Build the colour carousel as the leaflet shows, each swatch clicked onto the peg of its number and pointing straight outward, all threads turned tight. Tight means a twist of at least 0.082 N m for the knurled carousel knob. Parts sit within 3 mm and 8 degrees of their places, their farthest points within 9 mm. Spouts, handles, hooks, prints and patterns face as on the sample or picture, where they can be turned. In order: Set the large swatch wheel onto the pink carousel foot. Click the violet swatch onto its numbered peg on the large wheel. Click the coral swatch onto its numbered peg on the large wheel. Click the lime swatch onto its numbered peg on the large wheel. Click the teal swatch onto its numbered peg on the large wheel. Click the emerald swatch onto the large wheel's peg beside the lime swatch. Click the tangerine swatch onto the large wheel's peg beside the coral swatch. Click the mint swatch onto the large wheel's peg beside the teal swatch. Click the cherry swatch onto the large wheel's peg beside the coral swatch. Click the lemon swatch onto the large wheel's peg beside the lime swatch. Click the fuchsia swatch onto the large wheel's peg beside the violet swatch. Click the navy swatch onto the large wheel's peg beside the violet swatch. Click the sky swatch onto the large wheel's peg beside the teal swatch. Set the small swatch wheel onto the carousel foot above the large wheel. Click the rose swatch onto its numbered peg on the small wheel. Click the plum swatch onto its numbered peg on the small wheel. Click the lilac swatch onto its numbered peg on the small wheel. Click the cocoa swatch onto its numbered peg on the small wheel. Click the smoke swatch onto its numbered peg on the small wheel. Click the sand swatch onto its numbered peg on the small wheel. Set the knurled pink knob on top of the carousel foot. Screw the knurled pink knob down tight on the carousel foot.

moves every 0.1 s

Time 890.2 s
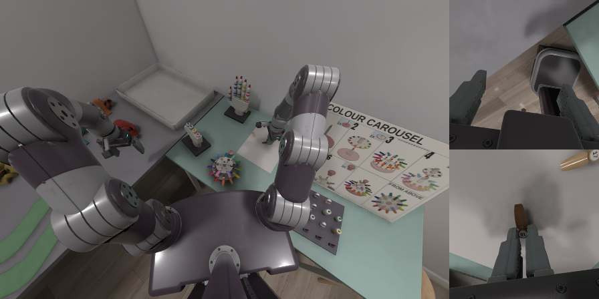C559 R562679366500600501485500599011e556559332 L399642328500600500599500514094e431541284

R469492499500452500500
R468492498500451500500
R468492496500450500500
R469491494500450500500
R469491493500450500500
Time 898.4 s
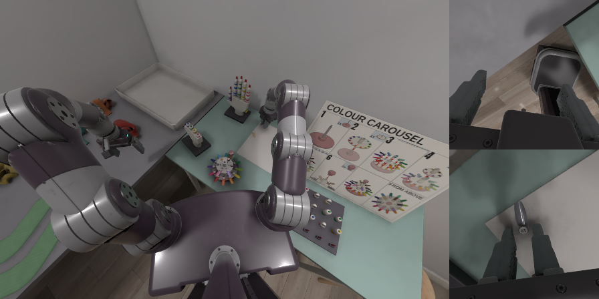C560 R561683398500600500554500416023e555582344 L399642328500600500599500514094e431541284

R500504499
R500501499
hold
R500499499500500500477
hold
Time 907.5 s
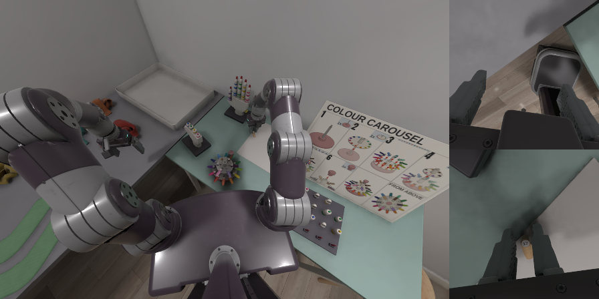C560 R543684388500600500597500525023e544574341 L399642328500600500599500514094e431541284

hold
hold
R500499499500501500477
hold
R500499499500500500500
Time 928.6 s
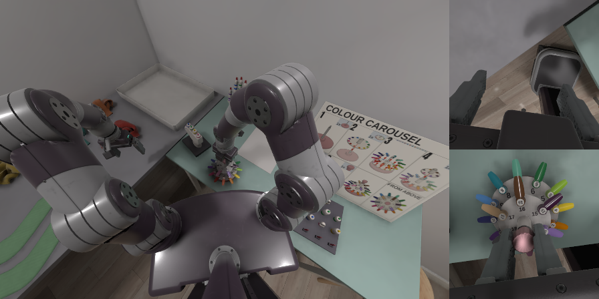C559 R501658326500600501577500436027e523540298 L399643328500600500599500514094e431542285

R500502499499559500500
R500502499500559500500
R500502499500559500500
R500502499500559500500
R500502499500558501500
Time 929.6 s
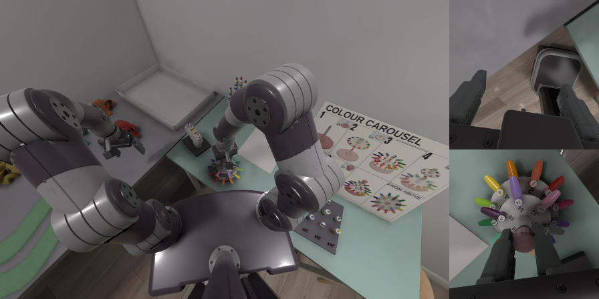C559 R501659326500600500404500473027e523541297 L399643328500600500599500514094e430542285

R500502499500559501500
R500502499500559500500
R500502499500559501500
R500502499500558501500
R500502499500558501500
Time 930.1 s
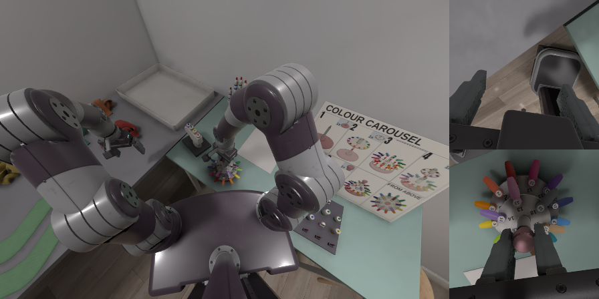C559 R501659326500600500432500573027e523541297 L399643328500600500599500514094e430542285

R500502499500559501500
R500502499500559501500
R500502499500558501500
R501502499500557500500
R501502499500550500500
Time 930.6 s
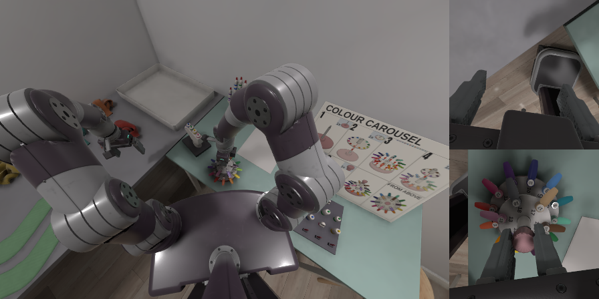C559 R501659326500600500532500595027e523541298 L399643328500600500599500514094e430542285

R500502499500538500511
R500502499500522501500
hold
R501499500
hold
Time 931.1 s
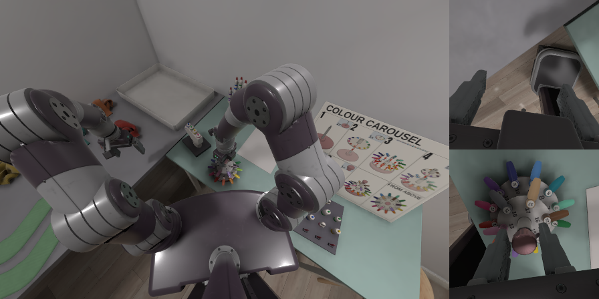C559 R501659326500600500564500577038e523541298 L399643328500600500599500514094e431542284

R501499499
hold
hold
R501498499500483500500
R501497499500465500500
R501498499500453500500
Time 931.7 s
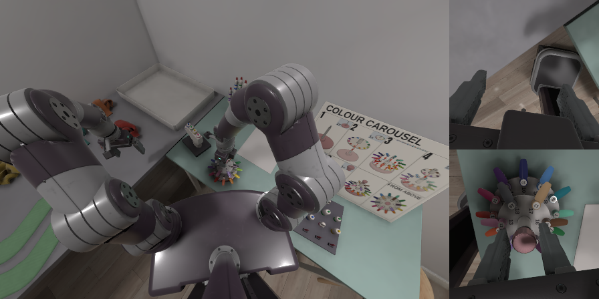C559 R501659326500600500534500594038e523541297 L399643328500600500599500514094e431542285

R501499499500446500500
R501499499500443500500
R501499499501442500500e498498502 Le500501500
R501500499500441500500
R501500499500441500500
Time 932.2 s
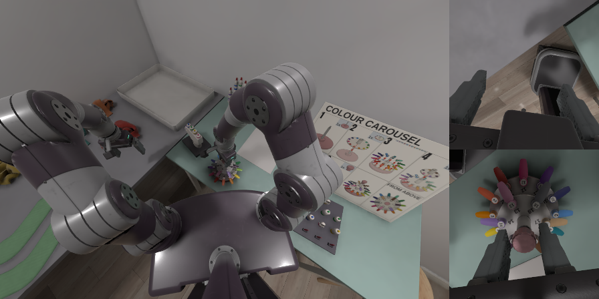C559 R501659326500600500434500575038e523541298 L399644328500600500599500514094e431542284

R501500500500442500500
R501499499500442500500
R501499499500442500500
R501499499500442500500
R501500499500442500500
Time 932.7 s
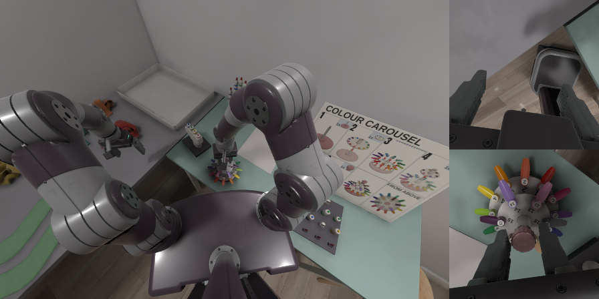C559 R501659326500600500403500476038e523541298 L399644328500600500599500514094e431542284

R501500499500442500500
R501499499500442500500
R501499499500443500500
R501499499500442500500
R501500499500441500500
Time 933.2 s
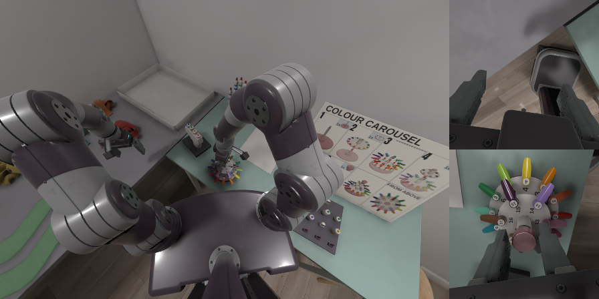C559 R501659326500600500476500403038e523541298 L399644328500600500599500514094e431542284

R501500499501441500500
R501499499501442500500
R501499499500443500500
R501499499500442500500
R501500499500442500500
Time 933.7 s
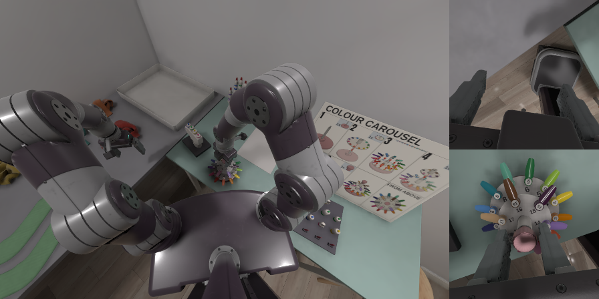C559 R501659326500600500568500426038e523541298 L399644328500600500599500514094e431542284

R501500499500442500500
R501499499500442500500
R501499499500443500500
R501499499500452501500
R501500499500463501486
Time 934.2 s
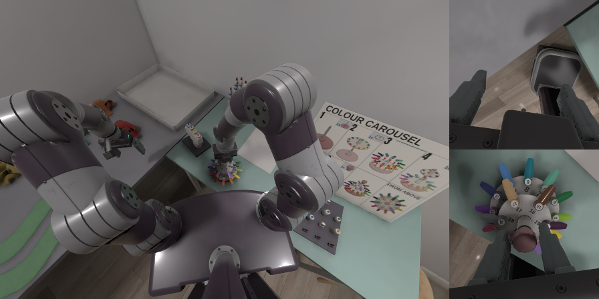C559 R501659326500600500596500527038e523541298 L399644328500600500599500514094e431542284

R501500499501479500500
hold
R500499499500499500500
hold
hold
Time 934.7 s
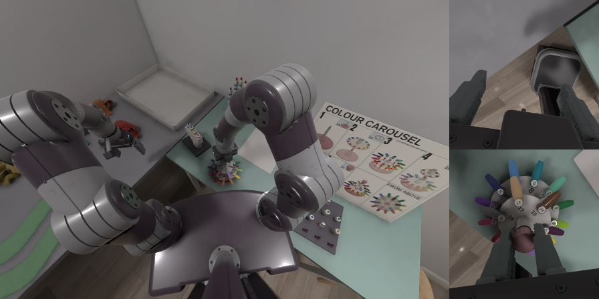C559 R501659325500600500592500539027e523541298 L399644328500600500599500514094e431542284

R500500499500517500500
R500501499500535500500
R500502499500549500500
R500502499500556500500
R500502499500558500500
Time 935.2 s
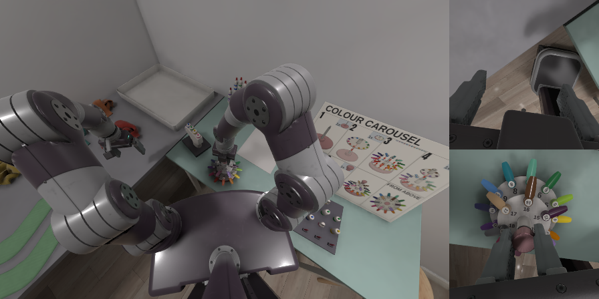C559 R501659326500600500593500464027e523541298 L399644328500600500599500514094e430543285

R500502499500559500500
R500502499500559500500
R500502499500559500500
R500502499500559500500
R500502499500559500500
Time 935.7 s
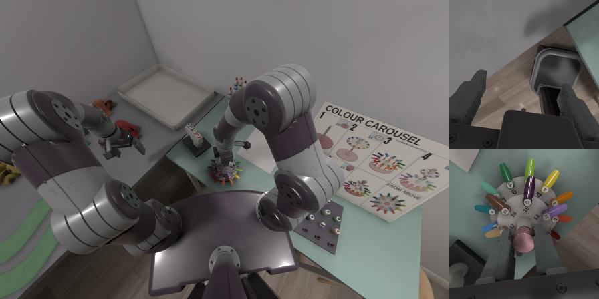C559 R501659326500600500512500401027e523541298 L399644328500600500599500514094e430542285

R500502499500559501500
R500502499500559501500
R500502499500559500500
R500502499499559500500
R500502499500559501500
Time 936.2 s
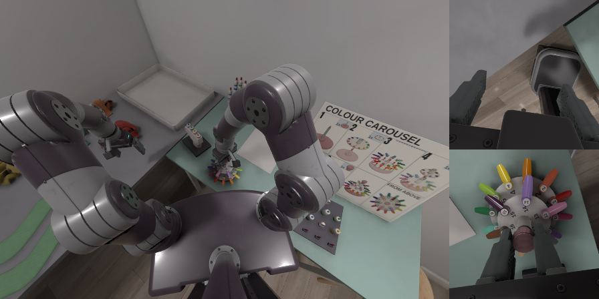C559 R501659326500600500424500435027e523541298 L399644328500600500599500514094e431542285

R500502499500559501500
R500502499500560501500
R500502499499559500500
R500502499499559500500
R500502499500558501500
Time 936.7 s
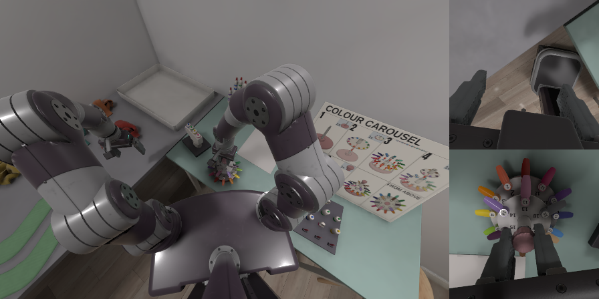C559 R501659326500600500412500547027e523541298 L399644328500600500599500514094e431542285

R500502499500558501500
R500502499500560500500
R500502499500559500500
R500502499500559501500
R500502499500559501500
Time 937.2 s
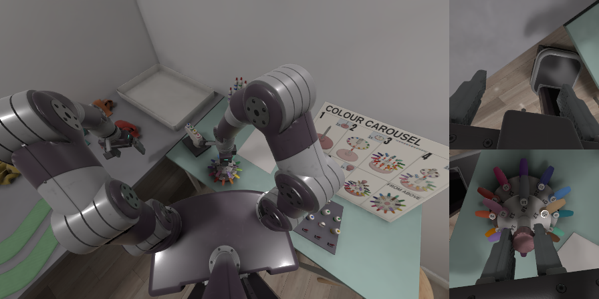C559 R501659326500600500491500600027e523541298 L399644328500600500599500514094e431542285

R500502499500557500500
R500502499500549500500
R500502499500538500511
R500502499500522500500
R500502500500508500500
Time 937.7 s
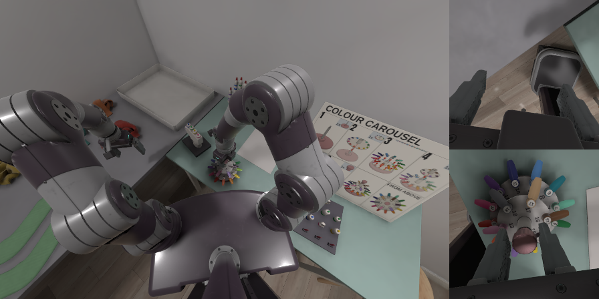C559 R501660326500600500563500577038e523541298 L399644328500600500599500514094e431542284

hold
hold
hold
R501498498500484500500
R501497499500465500500
R501498499500453501500
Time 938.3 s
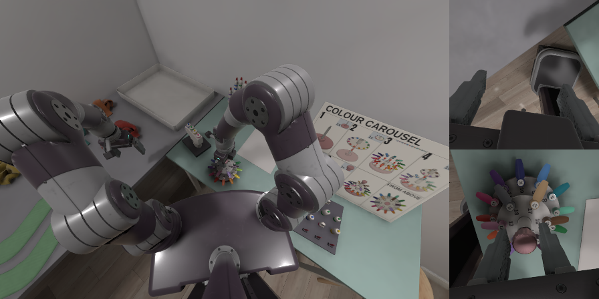C559 R501660326500600500543500590038e523541298 L399644328500600500599500514094e431542284

R500499500500446501500
R501499499500442500500
R501499499501441500500
R501499499500442500500
R501499499500442500500
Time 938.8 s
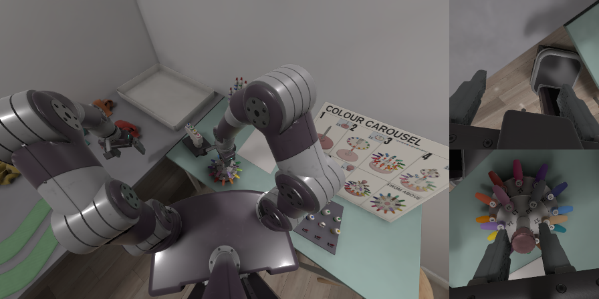C559 R501659326500600500451500587038e523541298 L399644328500600500599500514094e431542284

R501500499500442500500
R501500499500441500500
R501499499500441500500
R501499499500442500500
R501500499500442500500
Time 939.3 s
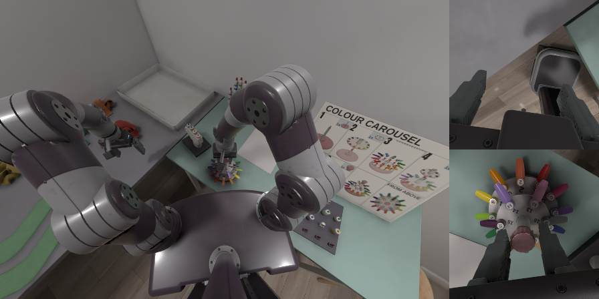C559 R501659326500600500401500486038e523541298 L399644328500600500599500514094e431542284

R501500499500442500500
R501499499500442500500
R501499499500442500500
R501499500500442500500
R501500499500441500500
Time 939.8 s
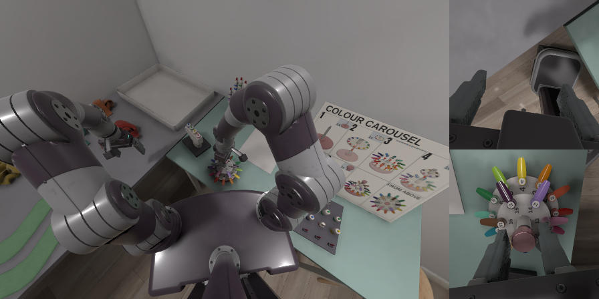C559 R501659326500600500466500406038e523541298 L399644328500600500599500514094e431542284

R501500499500442500500
R501499499501443500500
R501499499501442501500
R501499499500442500500
R501499499500442500500
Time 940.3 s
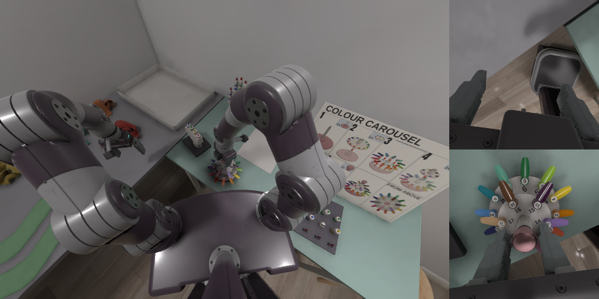C559 R501659326500600500568500427038e523541298 L399644328500600500599500514094e431542284

R500500499500442500500
R501500499500442500500
R501499499500444500500
R501499500501452500500
R501499500501462501486
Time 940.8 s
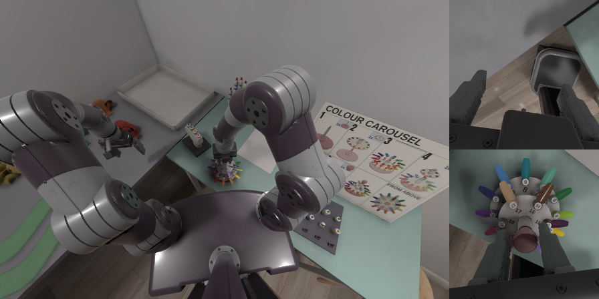C559 R501659326500600500599500512038e523541298 L399644328500600500599500514094e431542284

R501499499500479501500
R501500499500493500500
hold
hold
hold
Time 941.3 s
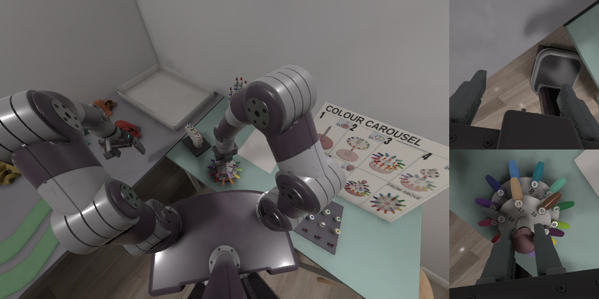C559 R501659326500600500592500539027e523541298 L399644328500600500599500514094e431542284

R500500499500517500500
R500501499500534500500
R500502499500547500500
R500502499500554500500
R500502499500557500500
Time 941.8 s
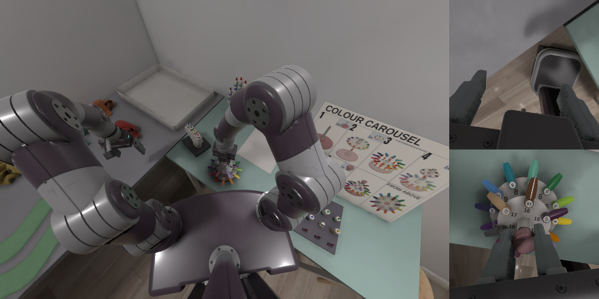C559 R501659326500600501594500467027e523541298 L399644328500600500599500514094e430543285

R500502499499557500500
R499502499499557500500
R499502499500558500500
R499502499500558500500
R499502499500557500500
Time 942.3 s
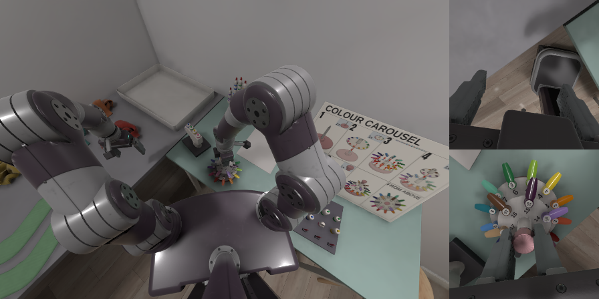C559 R501660326500600500516500401027e523541298 L399644328500600500599500514094e430542285

R499502499500557500500
R499502500500556501500
R499502500500556501500
R499502500500557501500
R499502500500557501500
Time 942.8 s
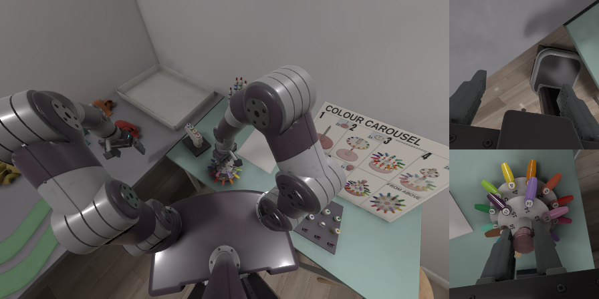C559 R501660326500600500423500437027e523541298 L399644328500600500599500514094e430542285

R499502500500557501500
R499502501500557501500
R499502501500557501500
R499502501500557501500
R500502501500557501500
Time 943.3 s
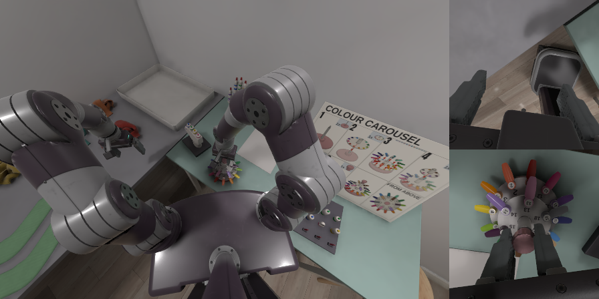C559 R501660326500600500407500536027e523541298 L399644328500600500599500514094e431542285

R500502501500557501500
R500502501500557501500
R500502501500558501500
R500502500500555500500
R501502500500548500500
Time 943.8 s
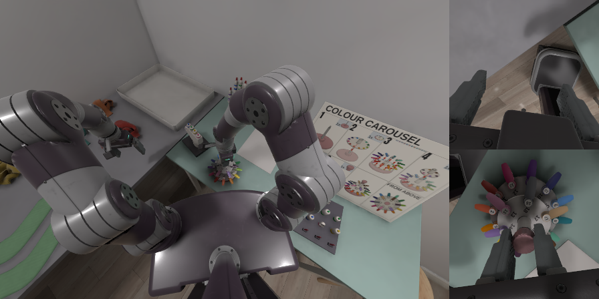C559 R501660326500600500483500599027e523542298 L399644328500600500599500514094e431542285

R501502500501537500500
R501502500501521500500
R501502500500508501500
hold
hold
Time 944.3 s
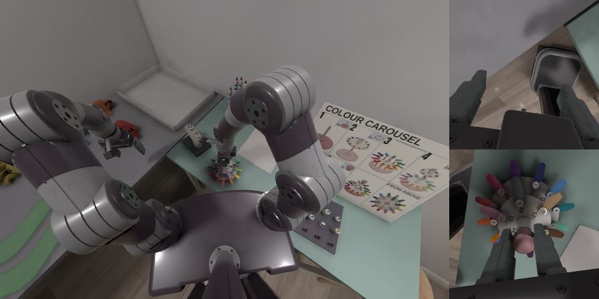C559 R501660326500600500509500600027e523541298 L399644328500600500599500514094e431542285

R501502500500505500500
R501502500500510500500
R501502500500515500500
R501502499500520500500
R501502499500525500500
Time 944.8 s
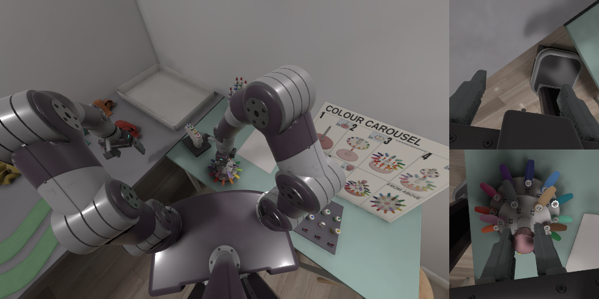C559 R501660326500600500534500594027e523541298 L399644328500600500599500514094e431542285

R501502499500528500500
R501502499500525500500
R501502499500519500500
R501502499500512500500
hold
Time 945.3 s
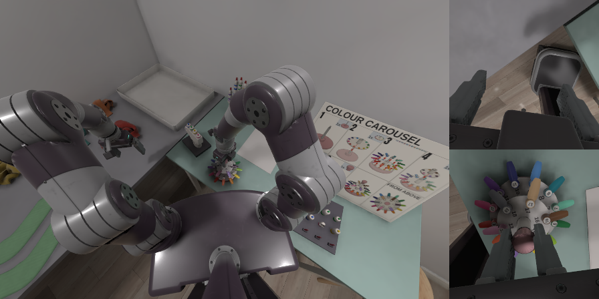C559 R501660326500600500564500577027e523541298 L399644328500600500599500514094e431542285

hold
R501499499
hold
hold
hold
R501499499500500500511
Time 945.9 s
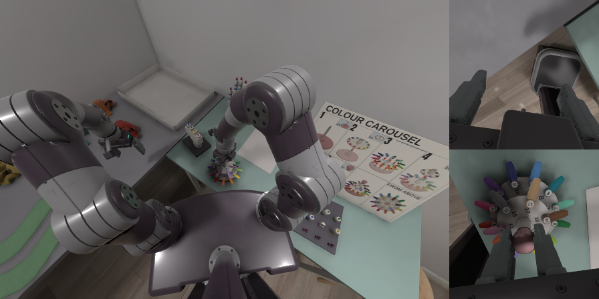C559 R501660326500600500564500577032e523541298 L399644328500600500599500514094e431542284

hold
R501500500500499500500
R501500499500486500500
R501499499500470500500
R500499499500456500500
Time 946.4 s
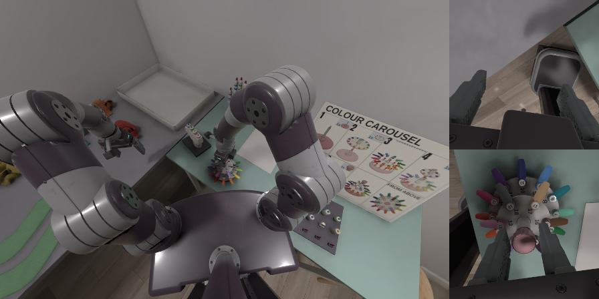C559 R501660326500600500538500592038e523541298 L399644328500600500599500514094e431542284

R500499499500447500500
R501500499500443500500
R501500499500442500500
R501499499500441501500
R501499499500442501500
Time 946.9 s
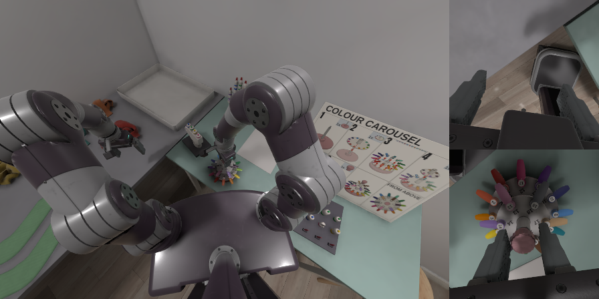C559 R501660326500600500437500577038e523542298 L399644328500600500599500514094e431542284

R501499499500442500500
R501500499501442500500
R501500499500442500500
R501499499500442500500
R501499499500442500500
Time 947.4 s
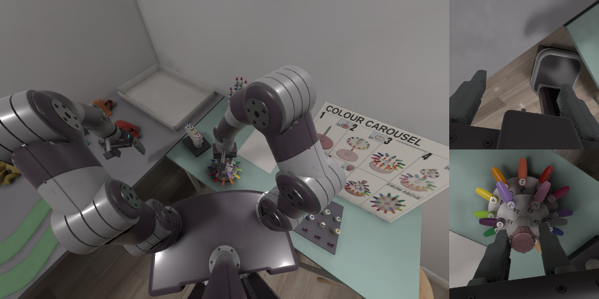C559 R501660326500600500402500480038e523542298 L399644328500600500599500514094e431542284

R501500499500442500500
R501500499500443500500
R501499499500442500500
R501499499501442500500
R501499499501442500500
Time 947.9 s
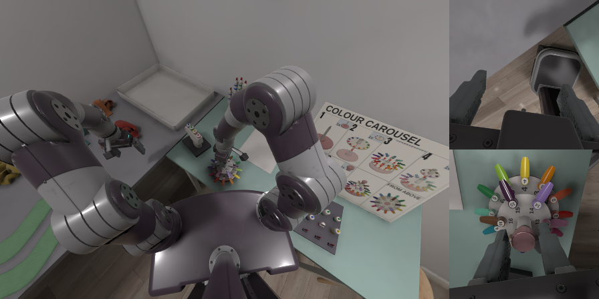C559 R501660326500600500473500404038e523542297 L399644328500600500599500514094e431542284

R501500499500442500500
R501500499500442500500
R501499499500442500500
R501499499500442500500
R501499500501442500500
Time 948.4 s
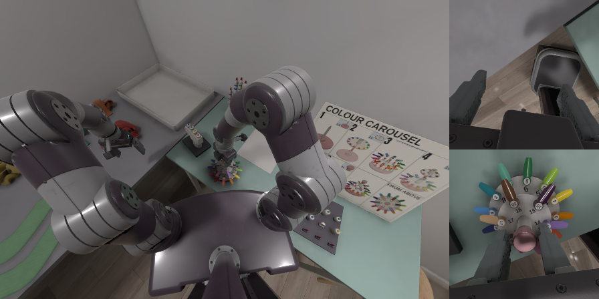C559 R501660326500600500573500431038e523542298 L399644328500600500599500514094e431542284

R501499499501442500500
R501499499500442500500
R501500499500443500500
R501500499500450500500
R501499499500459500486
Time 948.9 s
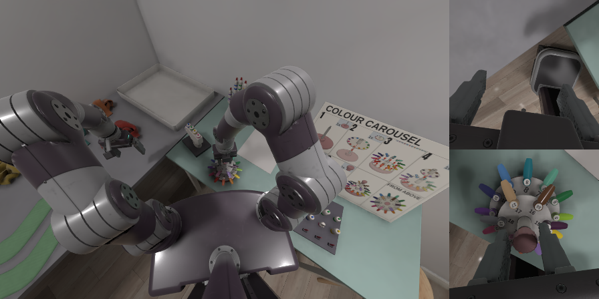C559 R501660325500600500597500525038e523542297 L399644328500600500599500514094e431542284

R501499500500476501500
R501499499500491501500
R500499499
hold
hold
R500500499500506500500
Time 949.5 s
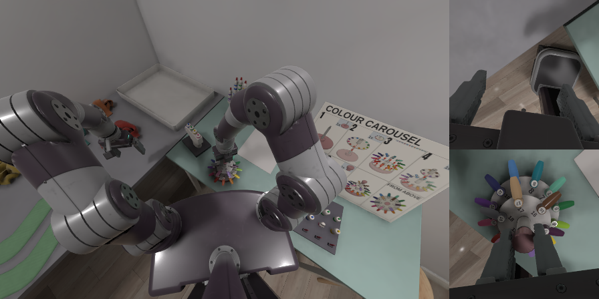C559 R501660326500600500592500539027e523542297 L399644328500600500599500514094e431542284

R500501499500512500500
R500502499500518500500
R500502499500523500500
R500502499500529500500
R500502499500532500500
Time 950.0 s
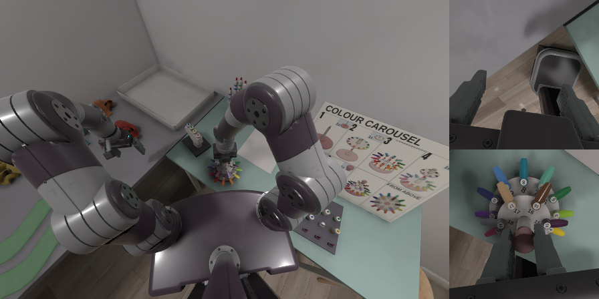C559 R501660326500600500600500510027e523542298 L399644328500600500599500514094e430543285

R500502499500526500500
R500499499500489500500
hold
hold
hold
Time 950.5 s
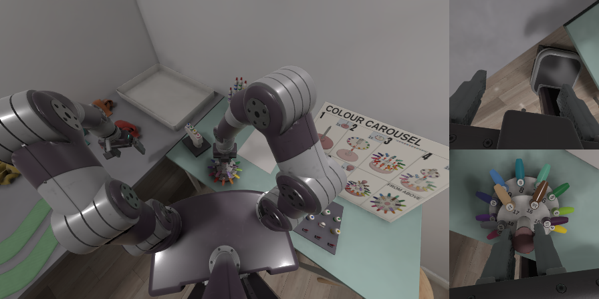C559 R501660326500600500600500501027e523542297 L399644328500600500599500514094e431542284

hold
R500500499500507500504
R499500500500513500500
R499500500500514500500
R499500500500512500500
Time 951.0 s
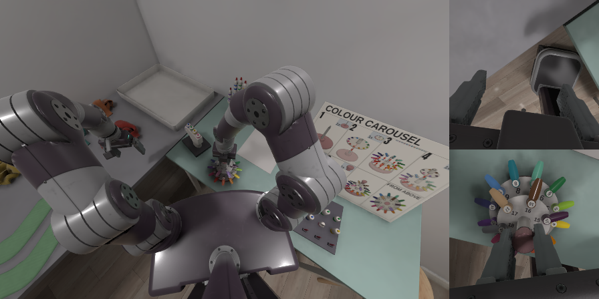C559 R501660326500600500599500485026e523542298 L399644328500600500599500514094e430542285

R499500500500507500500
hold
R500500500
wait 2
R500500500500501500520
hold
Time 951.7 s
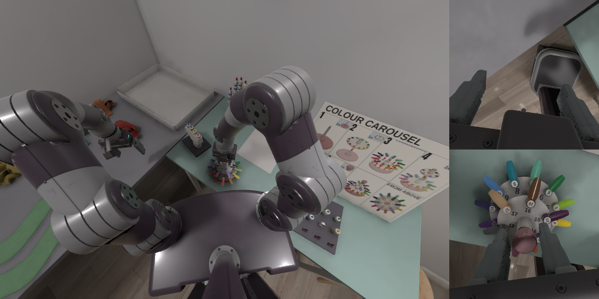C559 R501660326500600500598500482046e523542298 L399644328500600500599500514094e431542285

hold
hold
R501492499
R502480500
R508477510
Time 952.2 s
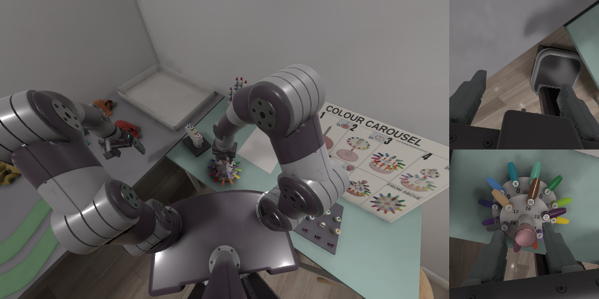C559 R501655327500600500598500481046e525540295 L399644328500600500599500514094e431542284

R516484527
R523492542500500500540
R529496553500500500540
R531497557500500500536
R531497557
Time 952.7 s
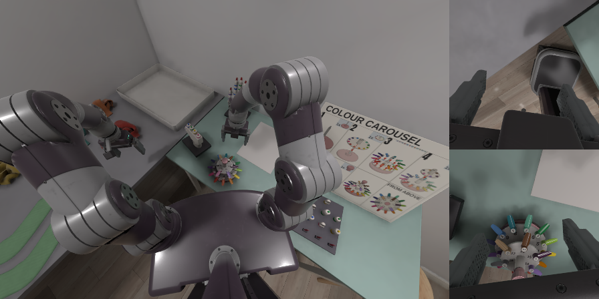C560 R514651352499600499598501481094e531542305 L399644328500600500599500514094e431542284

R527499548
R519503532
R510504516502500499500
R504503505
hold
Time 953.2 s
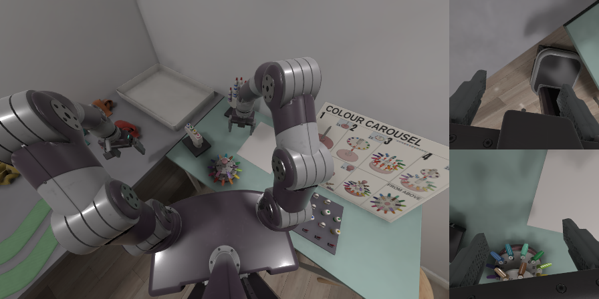C560 R521653364500600500598500481094e534547315 L399644328500600500599500514094e431542284

hold
hold
hold
hold
R501499499
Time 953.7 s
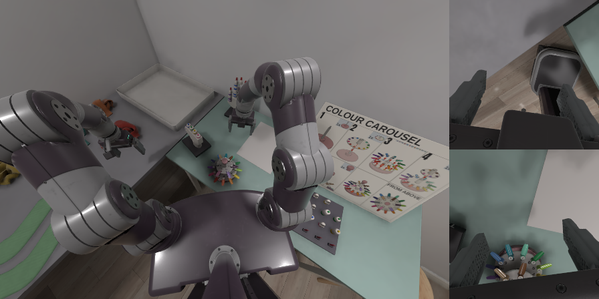C560 R521653364500600500598500481094e533547315 L399644328500600500599500514094e431542284

hold
hold
hold
hold
hold
